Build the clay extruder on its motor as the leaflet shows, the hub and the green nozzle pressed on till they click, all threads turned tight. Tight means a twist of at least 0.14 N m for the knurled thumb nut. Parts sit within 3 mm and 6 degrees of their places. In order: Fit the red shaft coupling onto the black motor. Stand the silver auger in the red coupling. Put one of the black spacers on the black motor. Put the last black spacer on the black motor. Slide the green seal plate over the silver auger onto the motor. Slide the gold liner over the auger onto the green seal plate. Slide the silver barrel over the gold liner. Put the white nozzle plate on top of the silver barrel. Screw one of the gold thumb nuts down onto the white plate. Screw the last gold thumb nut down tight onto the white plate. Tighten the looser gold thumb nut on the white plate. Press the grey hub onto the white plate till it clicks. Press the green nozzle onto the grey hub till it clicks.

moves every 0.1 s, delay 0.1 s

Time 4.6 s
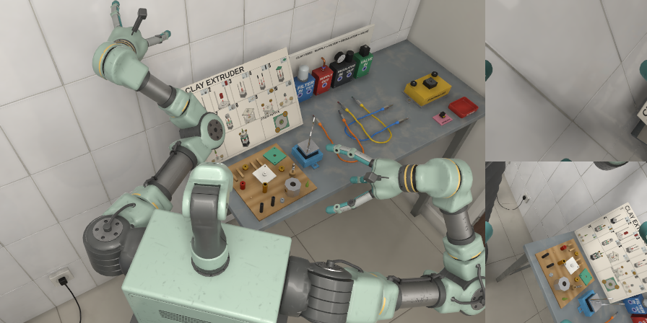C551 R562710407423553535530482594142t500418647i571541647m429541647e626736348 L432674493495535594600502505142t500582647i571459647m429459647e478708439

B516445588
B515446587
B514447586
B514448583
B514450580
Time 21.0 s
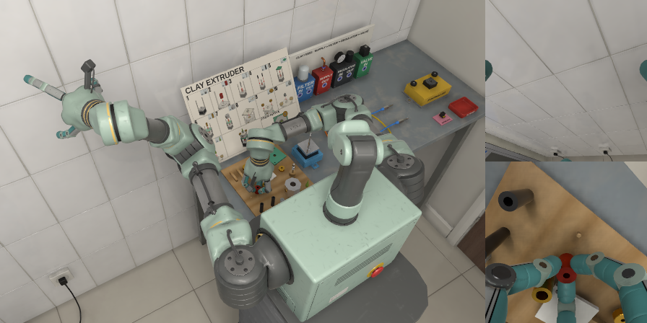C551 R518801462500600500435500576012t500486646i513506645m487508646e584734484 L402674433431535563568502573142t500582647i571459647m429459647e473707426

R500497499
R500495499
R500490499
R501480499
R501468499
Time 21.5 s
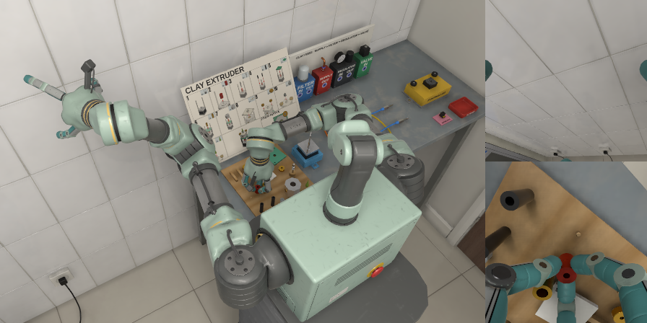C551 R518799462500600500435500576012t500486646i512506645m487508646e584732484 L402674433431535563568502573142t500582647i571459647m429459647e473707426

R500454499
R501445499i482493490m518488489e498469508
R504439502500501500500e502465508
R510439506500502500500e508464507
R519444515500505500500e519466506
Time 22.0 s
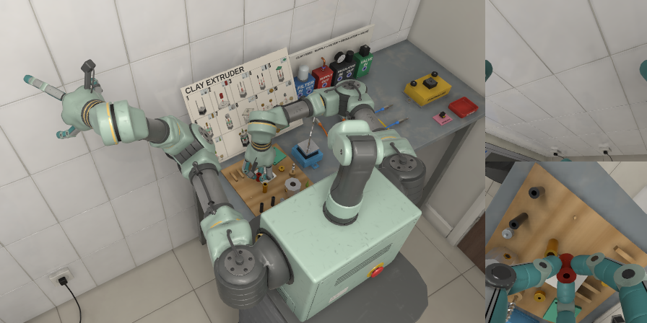C551 R518781463500600500436500577012t500487646i512507645m487507646e584722487 L402674433431535563568502573142t500582647i571459647m429459647e473707426

R529452522500508500500e530470504
R538462529500511500500
R543470533500512500500
R545475536500513500500
R546479537500513499500m519489487
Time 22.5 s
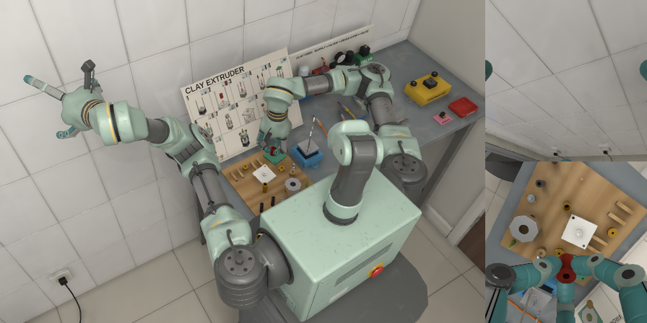C551 R530761474499600500445499584012t500487646i512507645m487507646e598708490 L402674433431535563568502573142t500582647i571459647m429459647e473707426

R546479537500514499500
R546481536500514499500
R546484537500513500500
R546491536500511500500
R541508532500509500500e530506489
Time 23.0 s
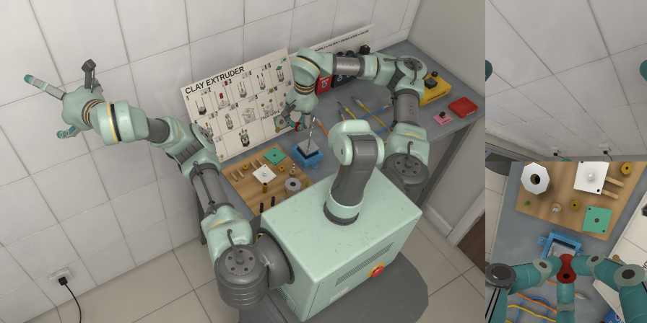C551 R550752491500600500464500593012t500486646i512507645m487507646e620702486 L402674433431535563568502573142t500582647i571459647m429459647e473707426

R534527526501507499500e521516491
R521545516501504499500e512527494
R510554507e504528497
R502555501
R499550498
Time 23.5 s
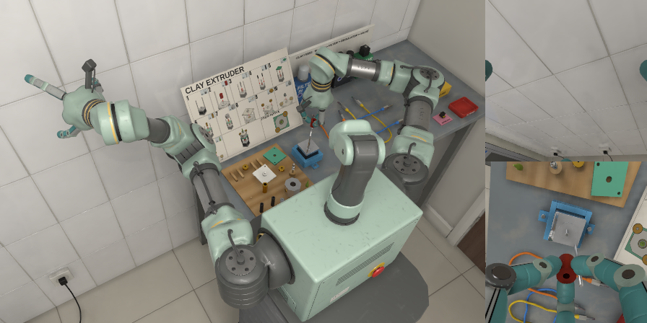C551 R563765503500600500473500596012t500486646i512507645m487507646e630708482 L403674433431535563568502573142t500582647i571459647m429459647e473707426

R499536498
R499523498
R500510498
R500503498
hold
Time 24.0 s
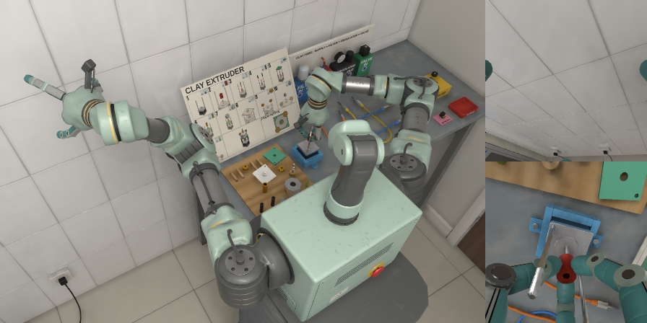C551 R563781503500600500473500596012t500486646i512507645m487507646e630716482 L402674433431535563568502573142t500582647i571459647m429459647e473707426

hold
R499499499
R499502499499501500500i484491490m519490488
R499504499
R499504498
R499503498
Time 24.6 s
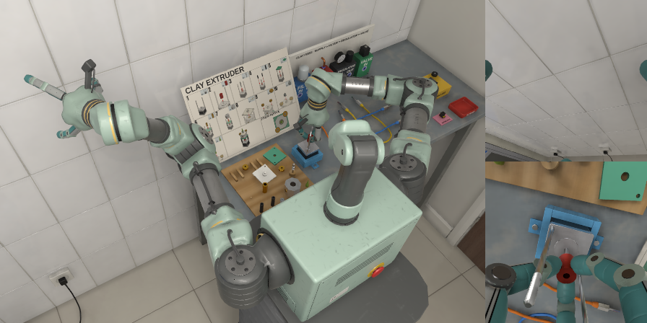C551 R563782503500600499474501597012t500486646i512507645m487508646e630716482 L402674433431535563568502573142t500582647i571459647m429459647e473708426

R500503498
R500504498t499513494i483493490m519489488
R500505499
R500505499
R500505499
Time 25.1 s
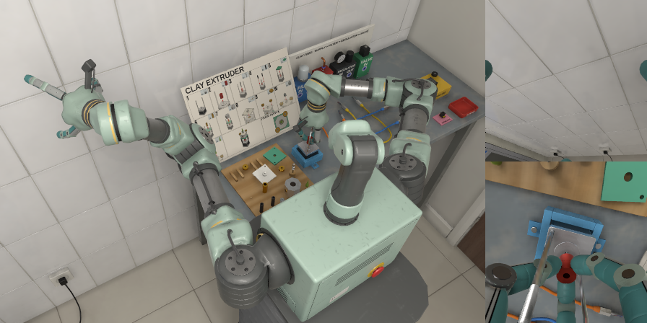C551 R563785503500600499474501597012t500487646i512507645m487508646e630717482 L402674433431535563568502573142t500582647i571459647m429459647e473708426

R500503498
hold
hold
hold
R499499499500499500500t500506497i491496496m510494495
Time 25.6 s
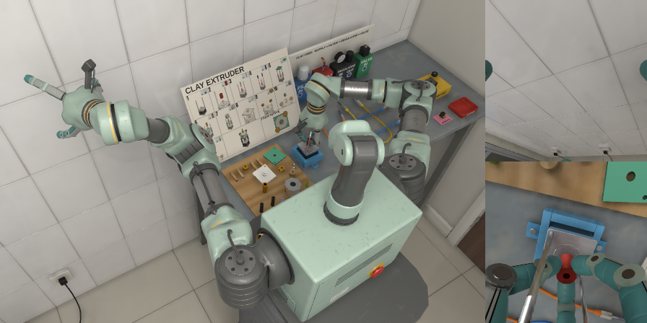C551 R563786503500600499474501597012t500487646i512507645m487508646e629718482 L402674433431535563568502573142t500582647i571459647m429459647e473708426

Rt500499500i499500500m501500500
Rt500498500i501501500m499501500
R500497498t500498500i502501500m498501500
R500488498500501500500t500497500i503502500m497502500
R500476499t500497500
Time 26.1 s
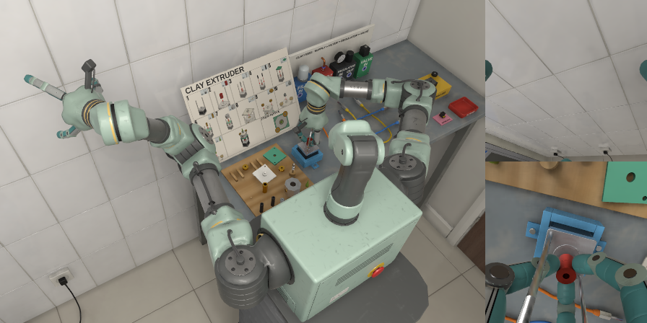C551 R563786503500600499473501596017t500484646i514508646m485509646e629718482 L402674433431535563568502573142t500582647i571459647m429459647e473708426

R500459499t500497500
R499446499t500498500i502501500
R499437498t500498500
R497436495t500501500i499500500m501499499
R489448483500499500500t500505498i494497498m506496497
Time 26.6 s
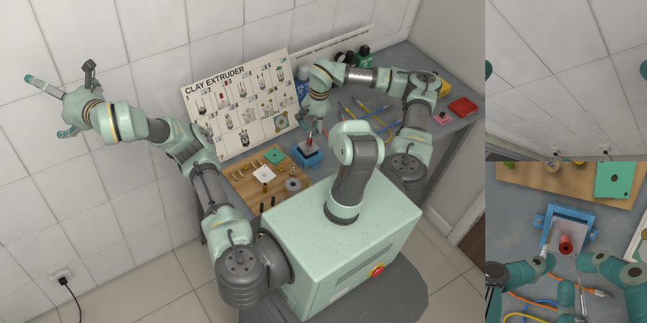C551 R563766503500600499474500597024t500480646i517510646m483510647e630707482 L402674433431535563568502573142t500582647i571459647m429459647e473708426

R479466470t500501500i500500501m501500500
R472495460500498500500t500504499i495497498m506497498
R469518457500498500500t500498501i503501501m498501501e476518509
R472538460500498500500t500498501e475529508
R476547466500498500500e477533506
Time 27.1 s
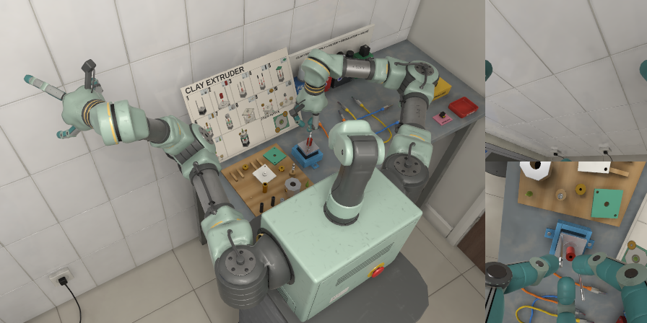C551 R554760489500600500472500596017t500483646i514508645m486508645e622708485 L402674433431535563568502573142t500582647i571459647m429459647e473707426

R484554476500498500500m498501501e484536502
R490552484
R495542492
R498530495
R500515498
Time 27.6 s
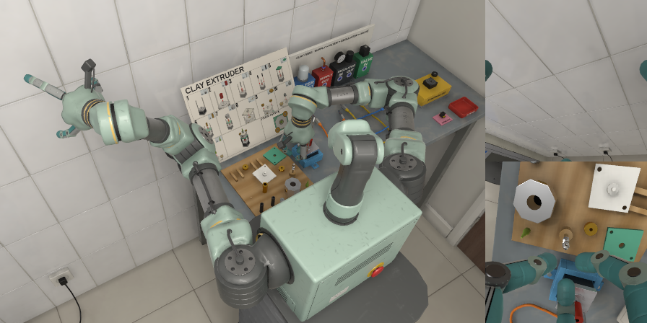C551 R548780481500600500470500595021t500481646i516509646m484509646e618720485 L402674433431535563568502573142t500582647i571459647m429459647e473707426

hold
R500500499
R500499499
hold
R500500499
R500507499
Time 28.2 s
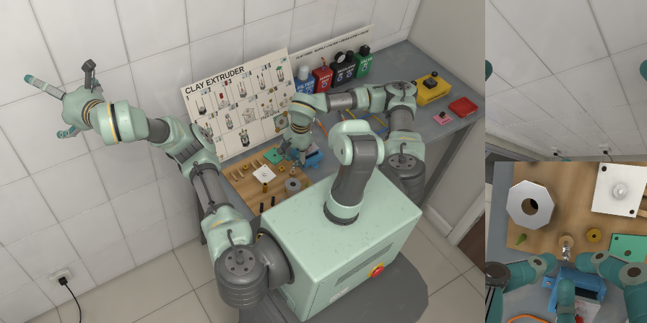C551 R548784481500600500470500595021t500481646i516509646m484509646e618722485 L402674433431535563568502573142t500582647i571459647m429459647e473708426

R500516499
R500523499
R499525499t500504500i497499500m503498500
R500521499t500505500i496498500m504498500
R499515499t500505500
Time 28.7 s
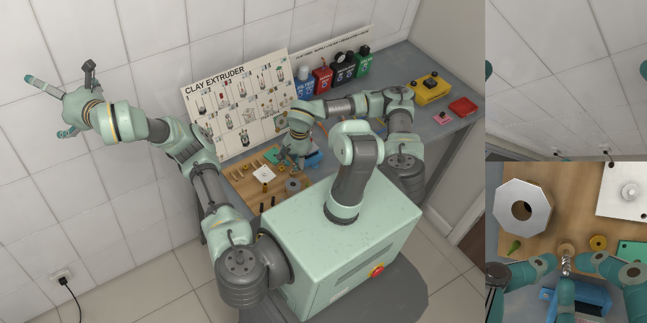C551 R548794481500600500470500595017t500484646i515508646m486508646e618727484 L402674433431535563568502573142t500582647i571459647m429459647e473708426

R500507498t500504500i496498500m504498500
Rt500502499i497498499m503498499
Rt500507496i491495495m509495495
Rt500504500i496498500m504498500
Rt500499500i500500501m500500501
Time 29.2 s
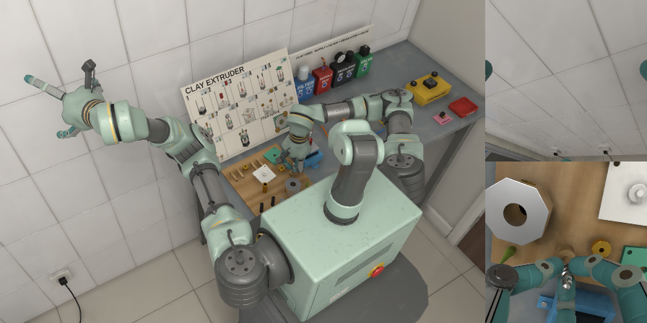C551 R548796481500600500470500595006t500489645i510506645m491506645e618728483 L402674433431535563568502573142t500582647i571459647m429459647e473708426

Rt500504498i494496496m507496496
Rt500510494i486492490m514492490
Rt500513493i484491488m517490488
Ri485492490m515491490
hold
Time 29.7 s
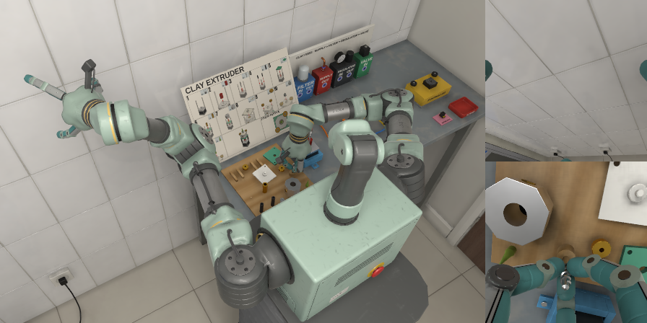C551 R548796481500600500470500595004t500490645i509505645m492505645e618728483 L402674433431535563568502573142t500582647i571459647m429459647e473708426

R499498499
R499497499
R499492499
R500486499
R500472499
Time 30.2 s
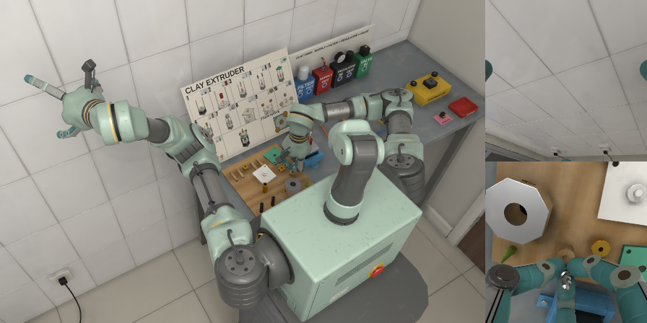C551 R548795481500600500470500595004t500490645i509505645m492505645e618728483 L402674433431535563568502573142t500582647i571459647m429459647e473708426

R500458498
R500444498
R500437499e500470506
R502433503
R506435508500501500500
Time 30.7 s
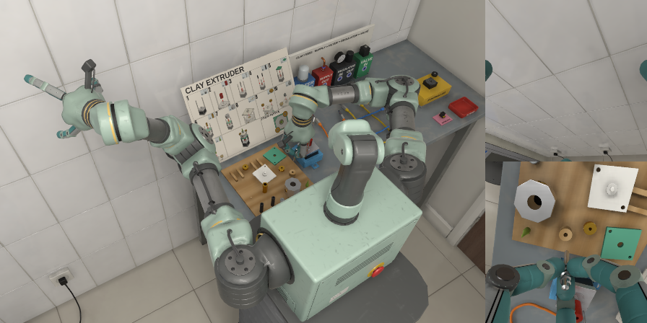C551 R548774481500600500470500595004t500490645i509505645m492505645e618717485 L402674433431535563568502573142t500582647i571459647m429459647e473708426

R514440518
R521447527500502500500
R529459538500503499500
R532474542500503499500
R529503538
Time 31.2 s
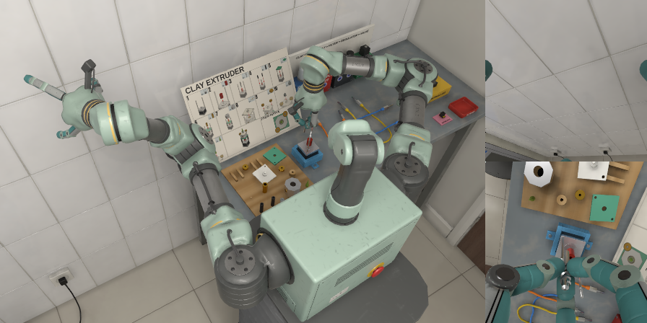C551 R556751493500600500473500596004t500490645i509505645m492505645e624703485 L402674433431535563568502573142t500582647i571459647m429459647e473708426

R522530529500501500500
R513550516
R505554506501501500500
R500544499
R499529498
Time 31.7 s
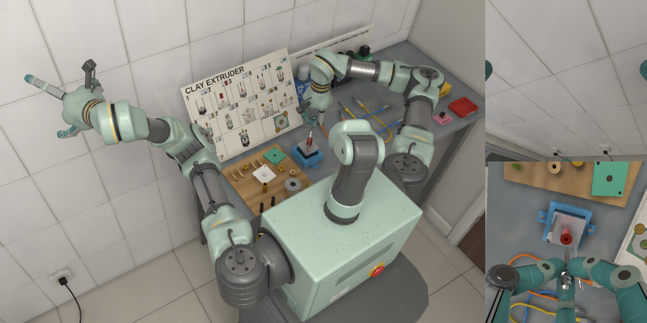C551 R563767503500600499474501597004t500490645i509505645m492505645e630707482 L402674433431535563568502573142t500582647i571459647m429459647e473708426

R499514498
hold
R500500498
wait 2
R500499499499500499500
R500502499498500498500i486492491
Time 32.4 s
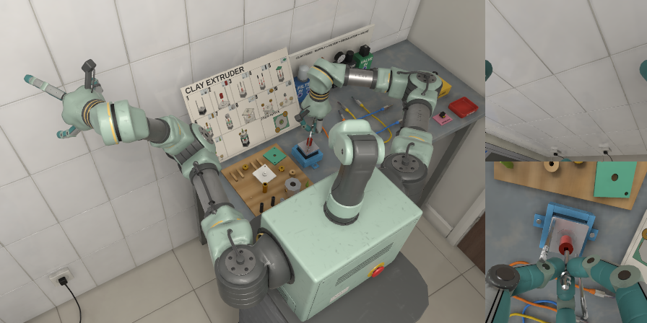C551 R563773503500600500474500597004t500490645i509505645m492505645e630711482 L402674433431535563568502573142t500582647i571459647m429459647e473707426

R499503499498500498500
R499504498
R499504498
R500504498
R500504499
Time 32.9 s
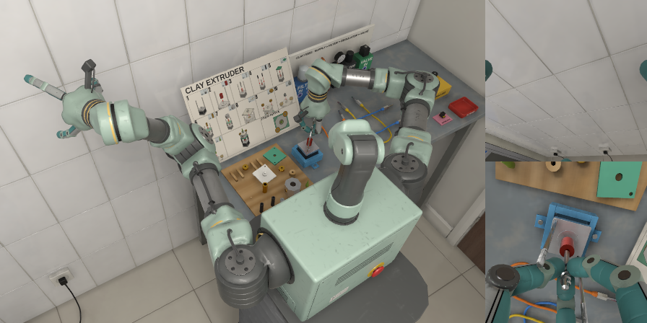C551 R563774503502600498475502597004t500490645i509505645m492505645e629712483 L402674433431535563568502573142t500582647i571459647m429459647e473708426

R500504498
R500505498
R499505498
R499504499
hold
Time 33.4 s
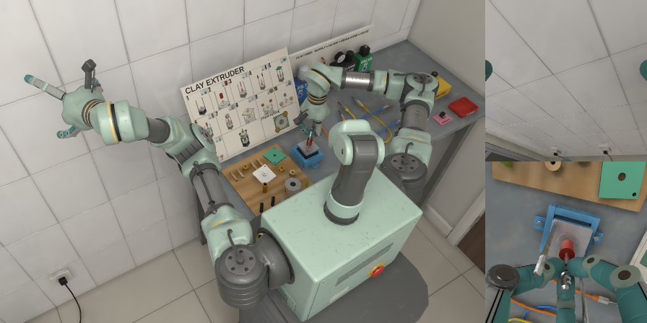C551 R563777503502600498474502597004t500490645i509505645m492505645e629713483 L402674433431535563568502573142t500582647i571459647m429459647e473708426

hold
hold
R500498498500499500500t500509495i490494494m511493493
Rt500503498i496498498m504498498
R500497498t500499500i501500500m499500500
R500496499t500498500i502501500m498501500
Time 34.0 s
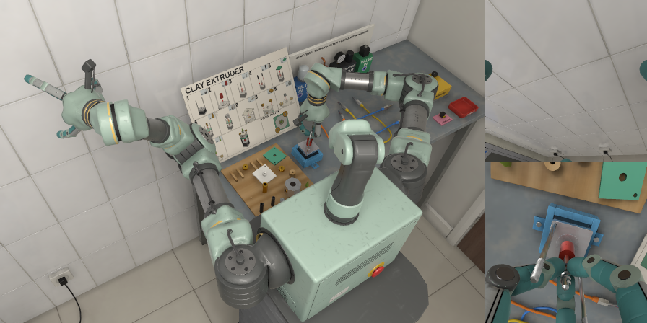C551 R563778503502600498474503596005t500489645i509505645m491505645e629713483 L402674433431535563568502573142t500582647i571459647m429459647e473707426

R500489499500501500500t500498500i502501500m498501500
R499479499
R498463499e496487503
R496451497t500495501i504503501m495503501
R490447488500503500500t500494501i505503501
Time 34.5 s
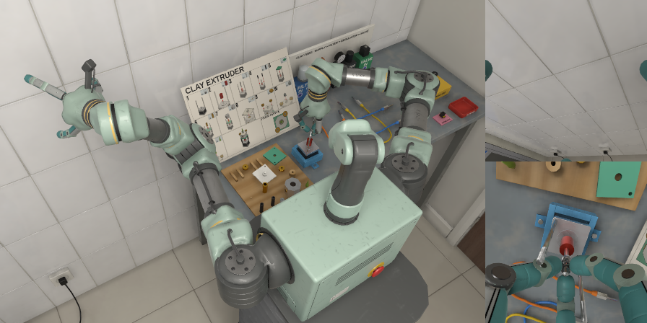C551 R563772503502600498475503597010t500487645i511506645m489506645e629710483 L402674433431535563568502573142t500582647i571459647m429459647e473708426

R482450477500506500500m495503501
R473465464501511499500i503502501
R466480456501514499500t500499500
R462495451501517500500m499501500
R461502449500518500500
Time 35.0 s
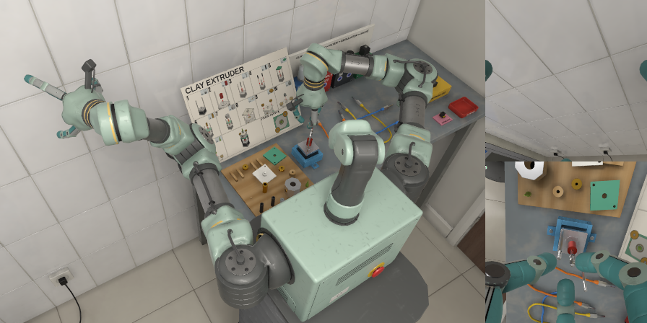C551 R553753491502600499488501599022t500481646i517510647m483509647e620704486 L402674433431535563568502573142t500582647i571459647m429459647e473708426

R461506449500519501500e459520511
R462507448500520501500e451522509
R462508449501521501500e447523507
R462507448501520500500e443520505
R462509449501519500500e442523502
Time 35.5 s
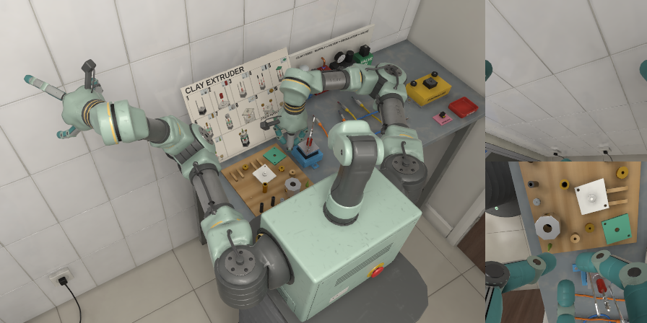C551 R539756470501600499515501599023t500481646i517510647m483510646e604711489 L402674433431535563568502573142t500582647i571459647m429459647e473707426

R462512450500518501500
R465521453500517501500e446524494
R469531458500515501500e454525491
R478543469500511500500
R486551481500507501500
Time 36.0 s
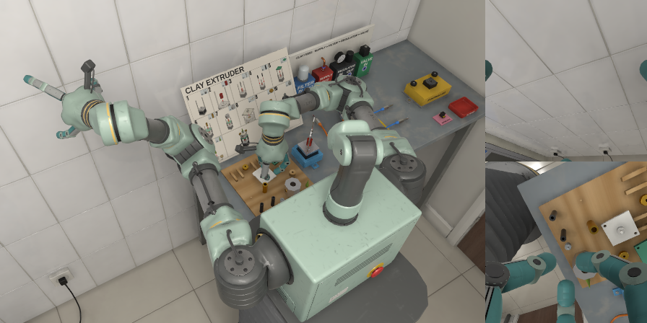C551 R523764448500600500541500591023t500481646i517510647m483510646e579721487 L402674433431535563568502573142t500582647i571459647m429459647e473708426

R494554491e500530492
R499551496
R501538499
R502524499500500500500
R501511500e503503499
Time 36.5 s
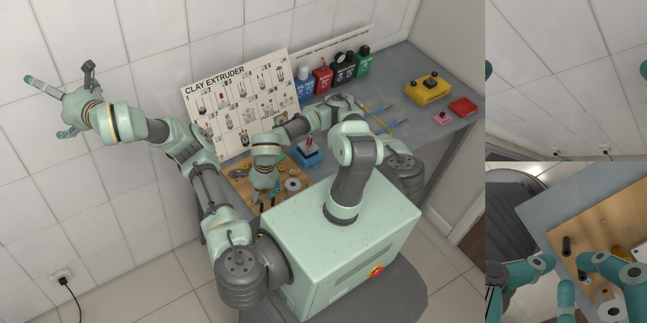C551 R520786443500600500546500589023t500481646i517510647m483510647e577733483 L402674433431535563568502573142t500582647i571459647m429459647e473708426

hold
hold
hold
hold
hold
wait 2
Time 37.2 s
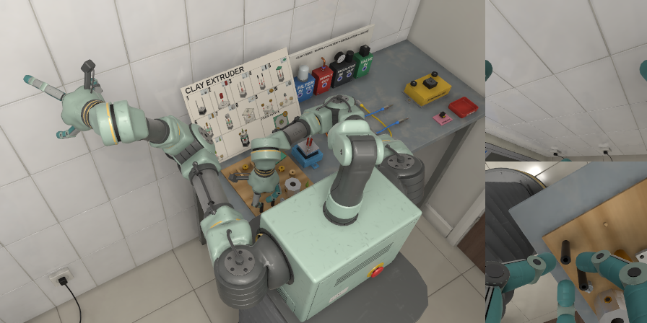C551 R520790444500600500546500589023t500481646i517510647m483510646e577734483 L402674433431535563568502573142t500582647i571459647m429459647e473708426

R501499499
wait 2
R501505499
R502511498
R502516498
R501517499t500503500i496498500m503498500
R500514500t500504500m504498500e502505499
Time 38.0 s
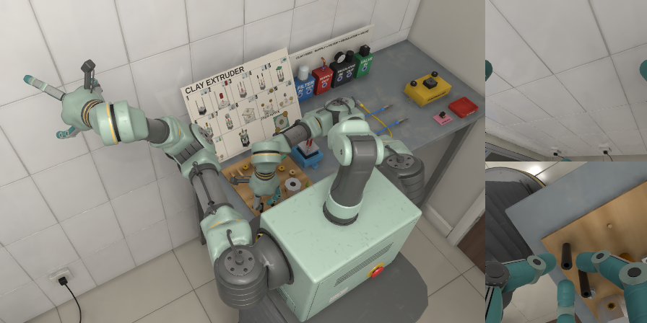C551 R520795443500600500546500589022t500481646i516509647m483510647e578737482 L402674433431535563568502573142t500582647i571459647m429459647e473708426

R500510499t500504500i495497500m504498500
Rt500504500i496497500m504498500
Rt500501500i498499499m501499499
Rt500504498i494496496m506496497
Rt500502500i497498500m503498500
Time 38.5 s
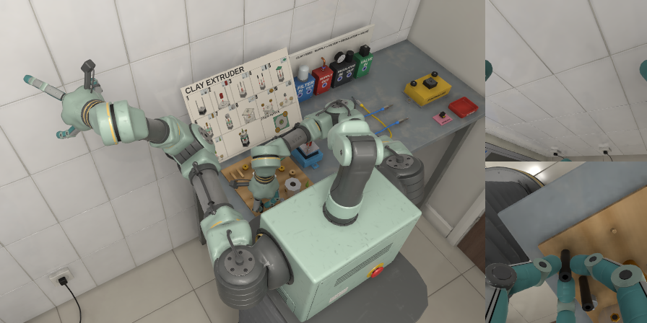C551 R520797444500600500546500589011t500486646i511506646m488507646e578738482 L402674433431535563568502573142t500582647i571459647m429459647e473708426

Ri500500501m500500501
Rt500504498i495498497m505498497
Rt500509495i488493492m512493492
Rt500513492i483490488m517490488
Rm515491490
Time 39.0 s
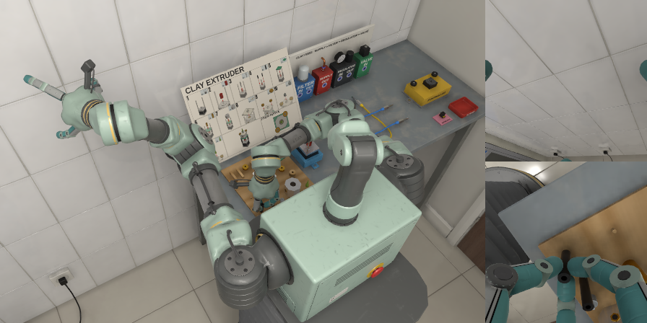C551 R520797443500600500546500589006t500488645i509505645m490506645e578738482 L402674433431535563568502573142t500582647i571459647m429459647e473708426

Rt500512494i485491490
Rt500511494
R501497499
R501494499
R501489500
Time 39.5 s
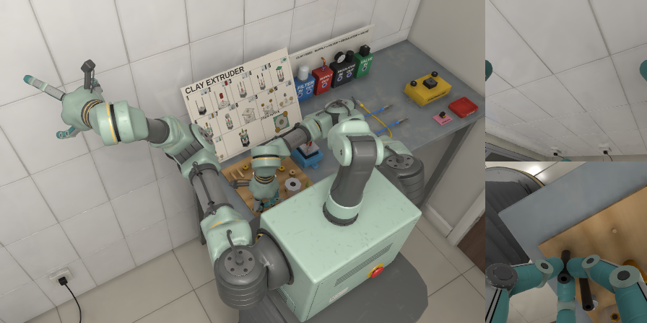C551 R520797443500600500546500589006t500488645i508505645m490506645e578738482 L402674433431535563568502573142t500582647i571459647m429459647e473708426

R501479500
R502468501
R506456506
R512449513
R519447521500501500500
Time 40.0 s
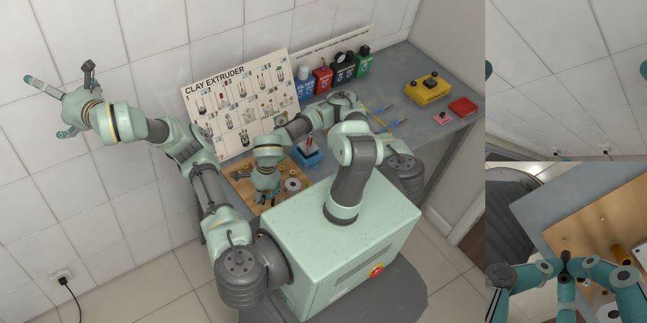C551 R521785445500600500546500589006t500488645i508505645m490506645e578731484 L402674433431535563568502573142t500582647i571459647m429459647e473708426

R525450527e533465510
R529455532e540469507
R531459535500501500500
R532461536
R533462537
